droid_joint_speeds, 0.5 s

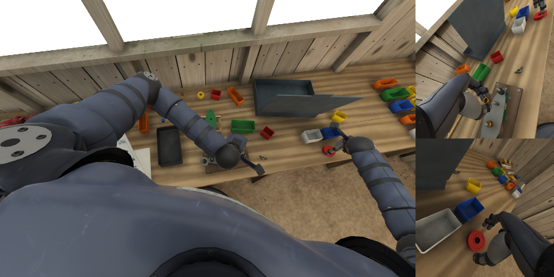R joints 21 47 -36 76 16 -56 69, 549 -463 898, 0 0 -100, 76 -65 0, 66, tips 15 6 124, 24 87 125, 6 87 126, -10 40 65, -22 38 59. L joints 60 16 -113 116 13 -87 105, 354 -23 961, 0 0 -100, -98 18 0, 8, tips 14 -34 124, 23 -56 125, 6 -57 125, -10 -43 56, -22 -41 51. Torso joints 900. Base. Head 20 66. Camera 106 19 1588, 38 14 -91, 33 -94 0

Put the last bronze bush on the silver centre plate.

[0.01, -0.06, -0.02, -0.12, -0.04, 0.06, -0.01, 0.31, 0.000, 0.000, 0.000, 0.000, 0.000, 0.000, 0.000, 0.000, 0.000, 0.000, 0.000, 0.000, 0.000, 0.000, 0.000, -0.05, -0.02, -0.02, -0.09, -0.05, 0.06, 0.00, 1.00, 0.000, 0.000, 0.000, 0.000, 0.000, 0.000, 0.000, 0.000, 0.000, 0.000, 0.000, 0.000, 0.000, 0.000, 0.000, 0.000, 0.000, 0.000, 0.000, 0.00, 0.00]
